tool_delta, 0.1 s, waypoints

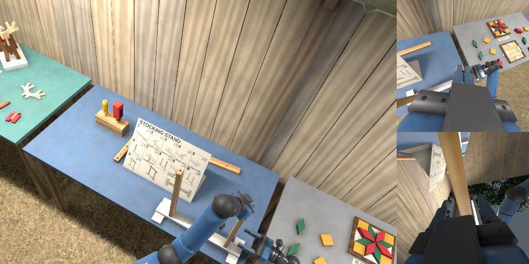R 405 1353 529, -89 0 46, -46 -1 -89, 66. L 358 1086 552, 61 69 39, 54 0 -84, 6. Base. Camera 1544, 12 77 63, 99 -15 0

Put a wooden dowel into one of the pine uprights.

R501498500501501499500 L499500501500496500524 B500500500
